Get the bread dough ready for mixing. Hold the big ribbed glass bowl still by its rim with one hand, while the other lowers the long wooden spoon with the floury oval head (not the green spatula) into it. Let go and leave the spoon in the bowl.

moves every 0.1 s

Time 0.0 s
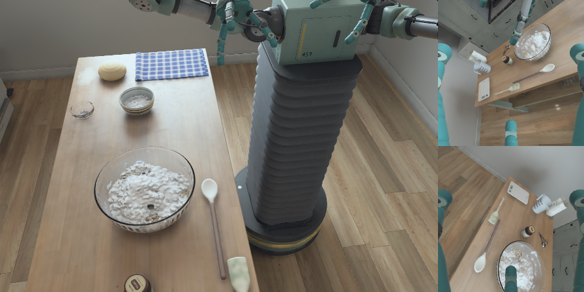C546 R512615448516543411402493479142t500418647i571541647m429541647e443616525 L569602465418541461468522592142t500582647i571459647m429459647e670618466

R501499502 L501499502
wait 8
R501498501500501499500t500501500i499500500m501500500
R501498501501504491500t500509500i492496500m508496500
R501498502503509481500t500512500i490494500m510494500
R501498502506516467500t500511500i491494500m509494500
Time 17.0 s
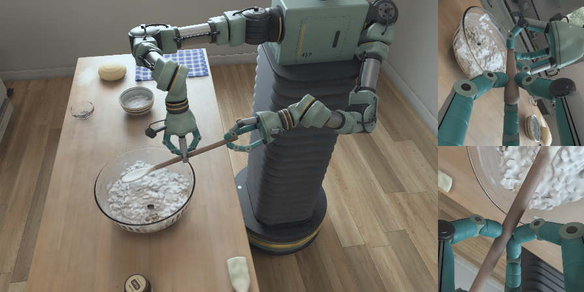C546 R475689422508597476485525596010t500480632i510507631m495506632e443644500 L507680429406523474478403494009t500514646i510494646m490494646e617699475

Rt500499500i501500500m499500500
R501497502t500498500i502501500m498501500
Rt500497500i503502500m497502500
Rt500495500i504503500m496502500
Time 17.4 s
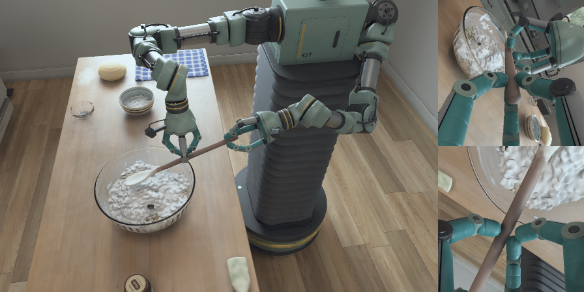C546 R475689422508597476485525596015t500477633i512508631m493508632e443644500 L507680429406523474478403494009t500514646i510494646m490494646e617699475

R501498501t500489500i512506501m483508500
Ri513506501m482508500
Rt500496500i511505502m485506501
Ri506503501
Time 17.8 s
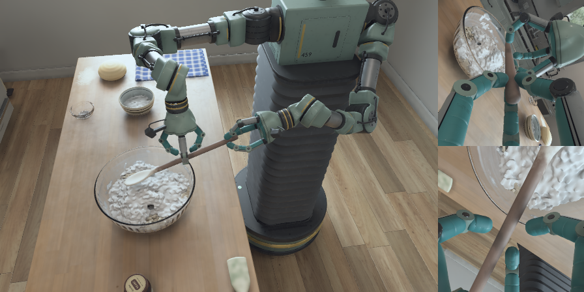C546 R475689421508597476485525596042t500468633i524514632m477515632e443644500 L507680429406523474478403494009t500514646i510494646m490494646e617699475

R501497502t500501500i504502501m496501500
R500489504
R499478508m498500500
R495466514499501501500
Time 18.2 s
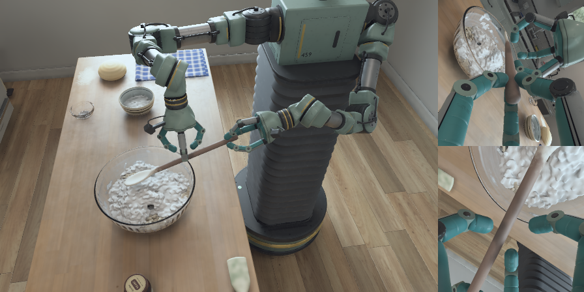C546 R474685423508597476485525596045t500469633i527515633m474515632e443644500 L507680429406523474478403494009t500514646i510494646m490494646e617699475

R490458521499501503500
R481462531498503506500
R472471539498505509500
R464489545498507512500
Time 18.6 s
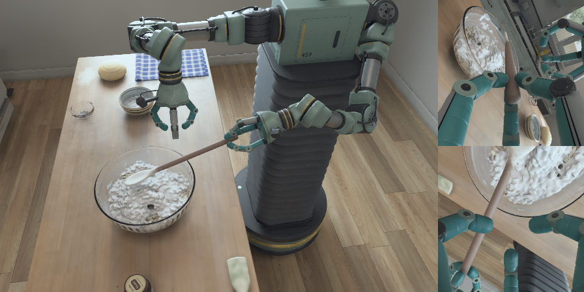C546 R468674431502596473487527595046t500469633i527516633m473515633e441643507 L507680429406523474478403494009t500514646i510494646m490494646e617699475

R461505546497507513500
R461520544497507514500
R463529539497507514500
R468534532497507513500e498513544 Li470519474e498499500
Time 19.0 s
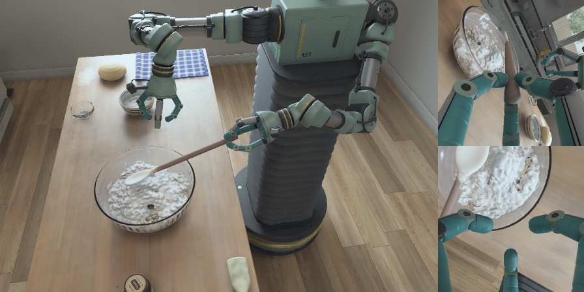C546 R452680447482594470491529595046t500469633i527516633m473515633e438646525 L507680429406523474478403494009t500514646i510494646m490494646e617699475

R473536525497505510500
R481536517498504508500
R487532510498503505500
R494521505499502503500
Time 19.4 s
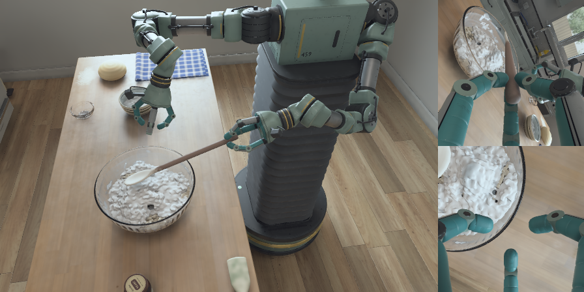C546 R445693452472591469493530595046t500469633i527516633m473515633e438649536 L507680429406523474478403494009t500514646i510494646m490494646e617699475

R498509502
hold
hold
hold
R499510500
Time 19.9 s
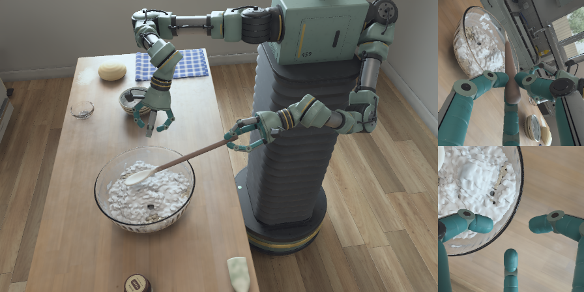C546 R445694453472591469493531595046t500469633i527516633m473515633e438650537 L507680429406523474478403494009t500514646i510494646m490494646e617699475

R498521499
R496532497
R496536496e500506497
R497535495e500506494
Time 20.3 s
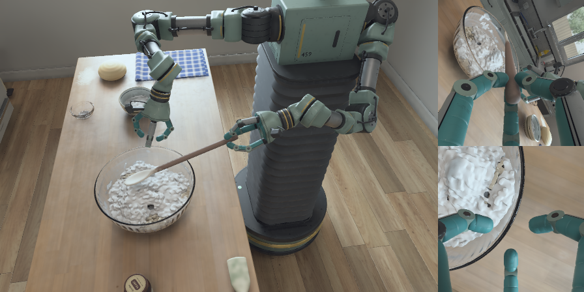C546 R443706451472591469493530595046t500469633i527516633m473515633e438650537 L507680429406523474478403494009t500514646i510494646m490494646e617699475

R498531495e500505492
R499523495e500503491
R499517497
R500509499
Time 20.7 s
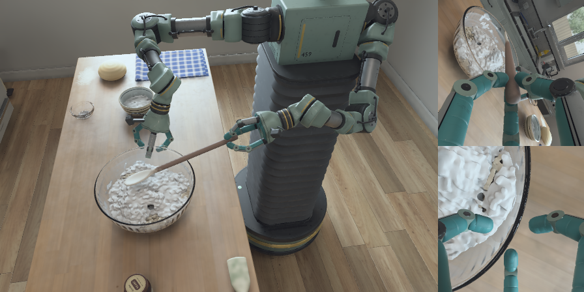C546 R442714449472591469493530595046t500469633i527516633m473515633e438652534 L507680429406523474478403494009t500514646i510494646m490494646e617699475

hold
hold
hold
Rt500503500i496498500m504498500 L501499501t500477486i473518477m528517477
L501500501t500481489i477516482m524515482e502496496
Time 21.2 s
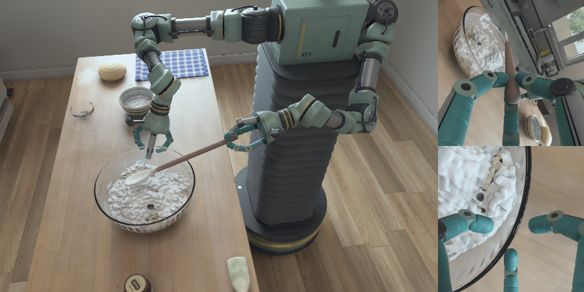C546 R442715449472591469493531595043t500470633i525515633m475515633e438652534 L507680429406523474478403494009t500514646i511494646m490494646e617699475

Rt500503500i496497500m504498500 Lt500483491i480514485m521513485e504494495
Rt500506500i496497500m504497500 L501500501t500485492i482513487m518512487
R501498501i496497500m504497500 L502500502t500486493i484511489m516510489e504494495
Ri495498500m504497500 L501501502t500486493i485510490m515509490e504495495
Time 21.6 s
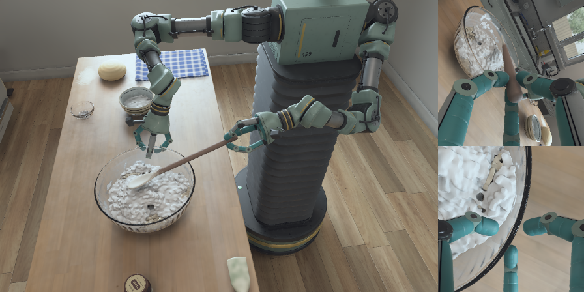C546 R442715449472591469493531595031t500476633i521512633m479511633e438652534 L507680429406523474478403494010t500515647i511495646m490495646e618698473

Rt500503500i495498500m505498500 L501501502t500487493i486509491m514508491e505494494
Rt500503500i495498500m505498500 Lm513508492e503495495
Rt500503500i496497500m505498500 L501500501t500487494i487509492
Rt500504500i496497500m504497500 L502501502m512508493
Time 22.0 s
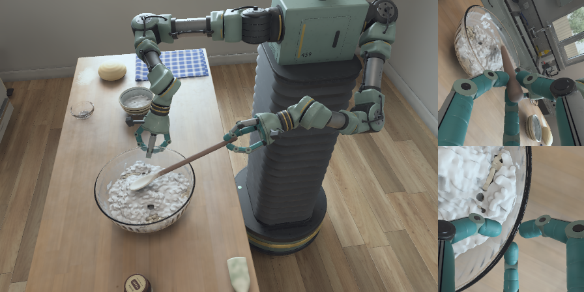C546 R442715449472591469493531595021t500479633i515509633m485509633e438652534 L507681429406523474478403494010t500516647i511495646m489495646e620696472

Rt500504500i496497500m504497500 Li488508492
Rt500504500i495497500m504497500 L501501502
Rt500504500i495498500m505498500
Rt500505500i495497500m505498500 L500502501501500500500t500487493i488507493m511507494
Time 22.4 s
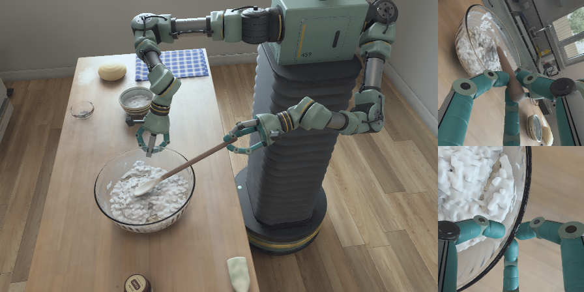C546 R442715449472591469493531595010t500484633i510506633m490506633e438652534 L507682429406523474478403494010t500516647i511495646m489495646e621697472

Rt500505500i495497500m505498500 L496508499504500501500
Rt500505500i495497500m505497500 L492515495509501501500
Rt500500499i500500499m505497499 L488522492514501502500
Rt500502498i498498498m502498498 L487525491517500502500
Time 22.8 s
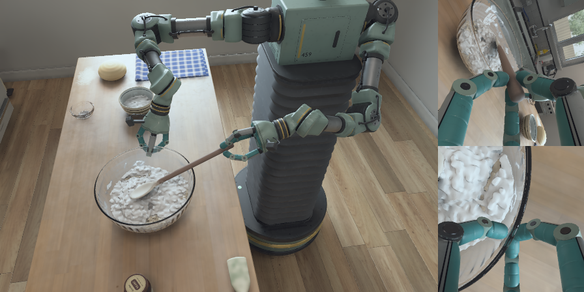C546 R442715449472591469493531595005t500486634i508505634m494505634e438652534 L503688427406525477479404483010t500516647i511495646m489495646e618697473

Rt500505496i494496495m505496495 L487527492516500501500
Rt500508495i491494493m507494492 L489527493512500501500
Ri491494492m508494492 L493523496
Ri491494493 L497518498i489508494e493500503
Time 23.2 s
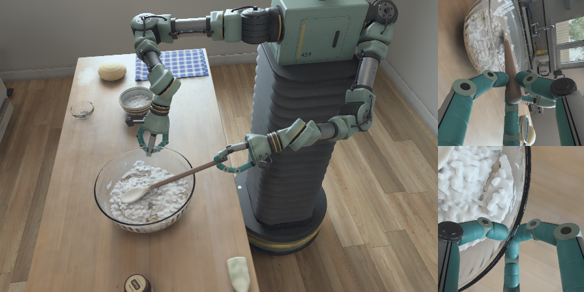C546 R442715449472591469493530595003t500487633i507505633m494505633e438652534 L500697424406527481480407470010t500515646i511494646m489495646e612697474

L499509501
hold
hold
hold
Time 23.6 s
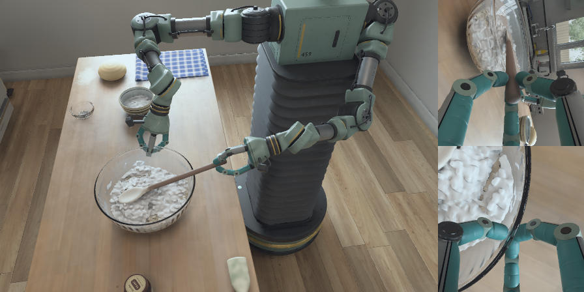C546 R442715449472591469493530595003t500487633i507505633m494505633e438652534 L499699424406527481480407470010t500515646i511494646m489495646e612697475

R501498501
hold
Lt500490495i491507494m509507494
Lt500496498i496503498m504503498
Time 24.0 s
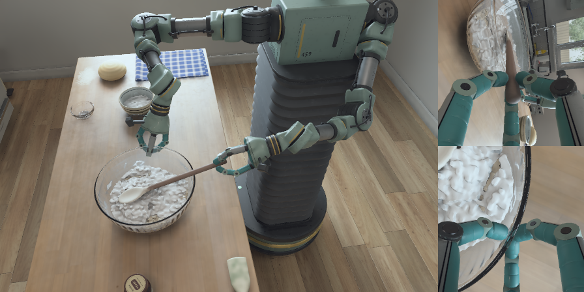C546 R442715449472591469493530595003t500487633i507505633m494505633e438652534 L499699424406527481480407470011t500515646i511494646m489495646e612697475

L502498502t500501500i501500500m499500500
Lt500502500i502499500m498499500
Lt500503500i503498500m497498500
Lt500504500i503498500m497498500
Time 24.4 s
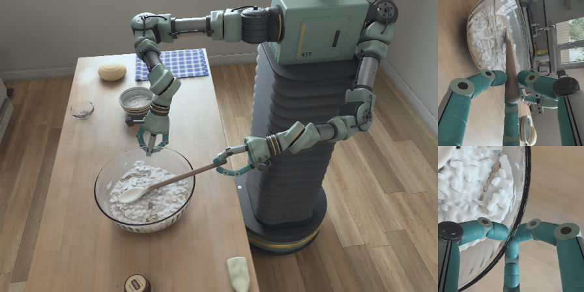C546 R442715449472591469493530595003t500487633i507505633m494505633e438652534 L499699424406527481480407470015t500517646i513493647m487493647e612697475

Lt500511500i510494500m489493500
Lt500511500i512493500m488493500
Li510494500m490494500
hold
